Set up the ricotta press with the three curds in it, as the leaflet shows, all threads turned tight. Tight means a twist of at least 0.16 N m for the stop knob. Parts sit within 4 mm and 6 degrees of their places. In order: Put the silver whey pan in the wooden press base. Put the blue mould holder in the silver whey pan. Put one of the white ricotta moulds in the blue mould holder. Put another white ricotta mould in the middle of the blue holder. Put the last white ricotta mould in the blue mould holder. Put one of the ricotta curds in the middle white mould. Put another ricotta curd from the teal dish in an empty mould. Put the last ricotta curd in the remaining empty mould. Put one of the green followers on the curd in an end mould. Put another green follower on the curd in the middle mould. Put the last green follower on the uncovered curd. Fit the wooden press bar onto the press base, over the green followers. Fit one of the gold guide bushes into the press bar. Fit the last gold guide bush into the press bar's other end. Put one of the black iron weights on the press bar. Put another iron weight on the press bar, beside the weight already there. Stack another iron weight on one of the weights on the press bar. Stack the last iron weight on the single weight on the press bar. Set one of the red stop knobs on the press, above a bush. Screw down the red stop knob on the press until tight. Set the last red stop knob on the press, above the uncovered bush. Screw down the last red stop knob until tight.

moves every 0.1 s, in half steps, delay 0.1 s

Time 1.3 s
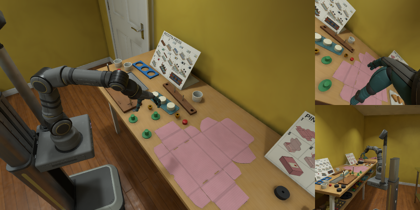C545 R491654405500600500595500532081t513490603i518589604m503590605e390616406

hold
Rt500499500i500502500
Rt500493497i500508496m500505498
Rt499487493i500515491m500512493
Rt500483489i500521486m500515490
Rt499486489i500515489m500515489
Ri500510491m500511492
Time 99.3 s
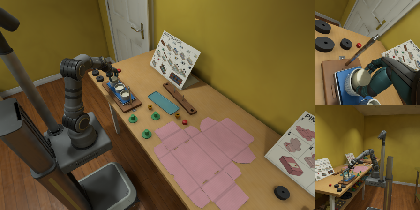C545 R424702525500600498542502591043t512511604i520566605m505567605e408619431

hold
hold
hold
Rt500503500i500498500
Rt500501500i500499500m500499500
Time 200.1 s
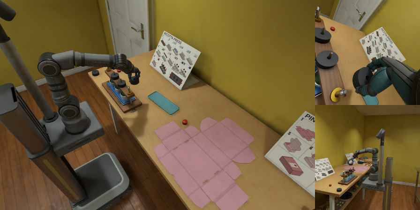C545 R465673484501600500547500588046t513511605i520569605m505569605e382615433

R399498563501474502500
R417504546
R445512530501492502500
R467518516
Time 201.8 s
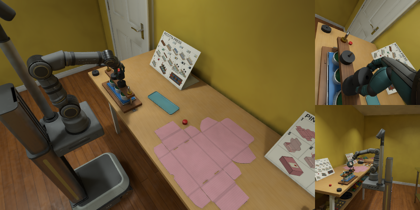C545 R443675497500600500531500595046t513511605i520569605m505569605e373616430

R502536496
R502546499
R502544499
R502534499
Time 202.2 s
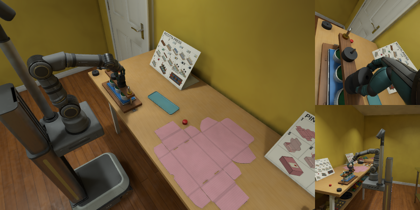C545 R443681497502600500531499595046t513511605i520569605m505569605e373615430

R502520499
hold
hold
hold
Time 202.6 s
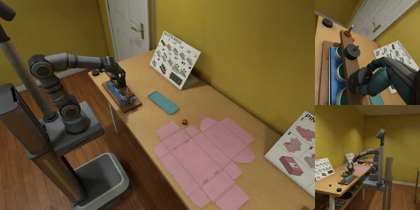C545 R443685497502600500530499595046t513511605i520569605m505569605e375615430

Rt501524495i499488499m500488498
Rt500508500i500496500m500496500
Rt500499500i500501500m500501500
R502494499t500499500i500501500
R502484499t500499500i500502500m500502500
R501474502t500499500i500502500m500502500
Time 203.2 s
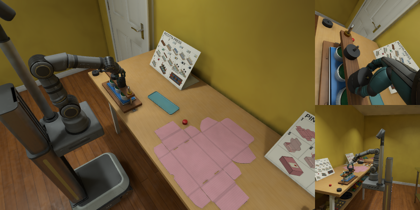C545 R443684497502600500530499595050t513508605i520571605m505571606e375615430

R499464511500498500500t500494500i500505500m500505500
R495460526t500490499i500510500m500510499
R484462551500494500500i500508500m500508500
R470466576501494502500t500495500i500503500m500503500
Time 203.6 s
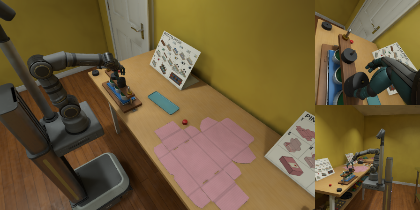C545 R443679499502600500530499595065t513501604i520579606m506578605e374615430

R452476598501492502500t500499500
R439484611501492502500
R427498615500490500500
R420506612500488500500
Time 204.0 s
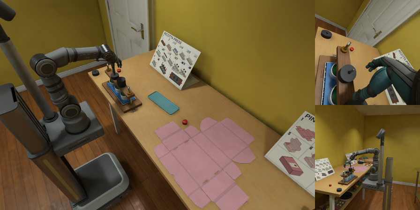C545 R435675515502600500526500597069t513499604i520580606m506580606e377615432

R414518607501488502500
R410526603501488502500
R408534597501488502500
R405540593501488502500
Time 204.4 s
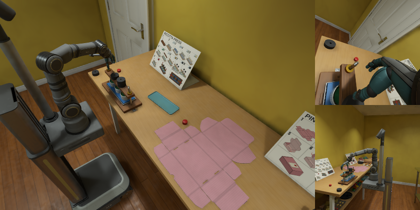C545 R421678532501600500519500598069t513499604i520580606m506580606e382615437

R404546589501488502500
R405554586501488502500
R406558585501488502500
R407566582501488502500
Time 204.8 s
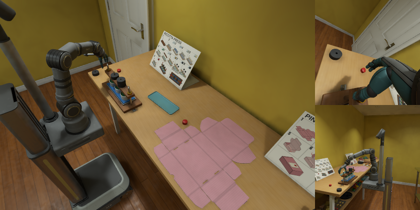C545 R405686547501600499513501599069t513499604i520580606m506580606e389616445

R407570579501490502500
R409576575501490502500
R411578571501492502500
R417580566
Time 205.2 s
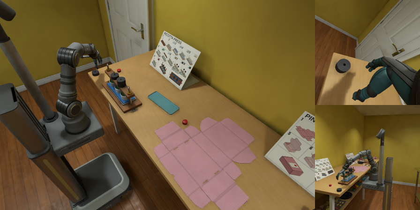C545 R390697560500600499507501600069t513499604i520580606m506580606e393621459

R428576558502496499500
R441568545
R462554529
R478542517
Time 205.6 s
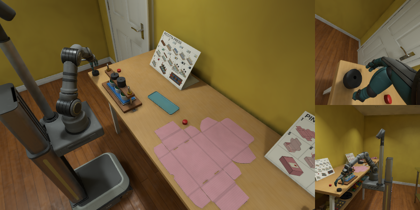C545 R378710569500600499504501600069t513499604i520580606m506580606e390628472

R491526507
R497512502501500502500
R502504499
hold
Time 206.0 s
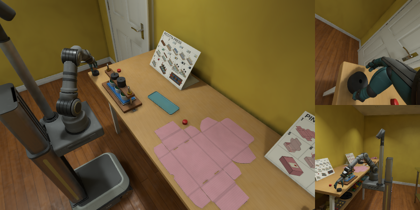C545 R376714571500600500504500600069t513499604i520580606m506580606e388631476

hold
hold
R503510498
R503524498
R503532498
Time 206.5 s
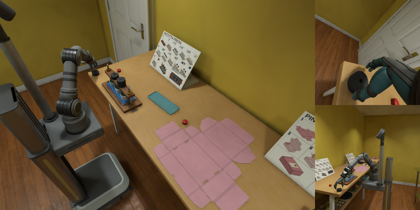C545 R376715571500600500504500600069t513499604i520580606m506580606e388631476

R502532499
R502526499
R502520499
R502512499
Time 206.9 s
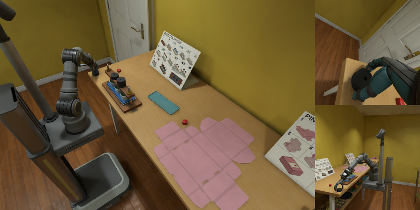C545 R376720571500600500504500600069t513499604i520580606m506580606e388632478

hold
hold
hold
Rt500504501i500498500m500498500
Rt500510501i500493500m500492500
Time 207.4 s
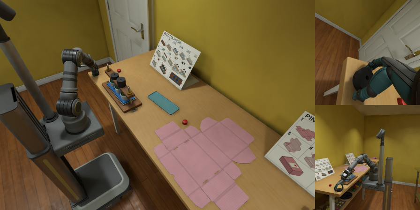C545 R376722571500600500504500600068t513499604i520580606m506579606e387633478

Rt500512500i500489500m500488500
Ri500489500m500488500
Rt500500499i500490500m500495500
Rt500509500i499498500m500495499
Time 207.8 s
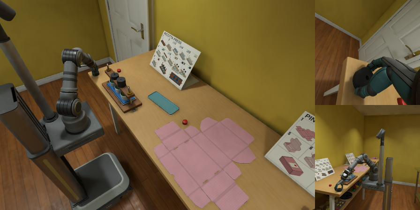C545 R376722571500600500504500600050t513507605i520569606m506570606e387633478

Rt501524497i499494499m500489497
Rt502536492i499490498m499485495
Rt502533492i499488498
Rt502535490i499483497m499480494
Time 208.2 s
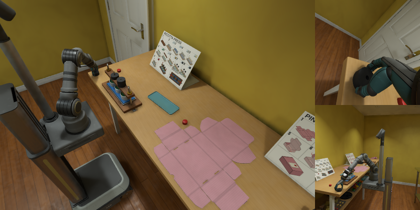C545 R376722571500600500504500600047t513510605i520568605m505570605e387633478

hold
R502494499
R502490499
R505480496
R508466491
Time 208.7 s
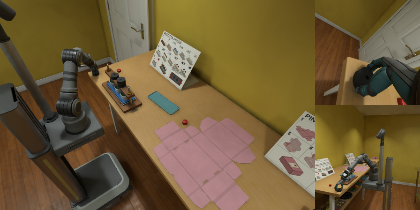C545 R376721571500600500504500600046t513510605i520568605m505570605e387633478

R514446476500502500500
R524428459500506500500t501533491i499484497m500480495
R532412440500512500500
R538404425500518500500
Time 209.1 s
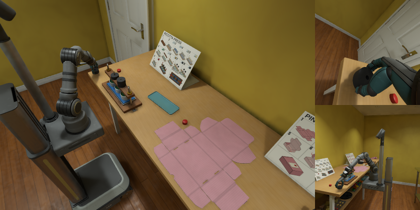C545 R379713567500600500506500600046t513510605i520568605m505570605e389629474

R543400411500524500500t502532492i499485498m499481495
R543400406500526500500t502531492
R548404402500530500500
R553408401499530498500t501530493i499486498
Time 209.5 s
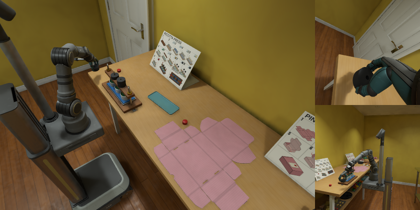C545 R385698553500600501519499598046t513510605i520568605m505570605e387619457

R560414401499532498500
R565418401498532501500
R577426403498532501500
R586432408498530501500
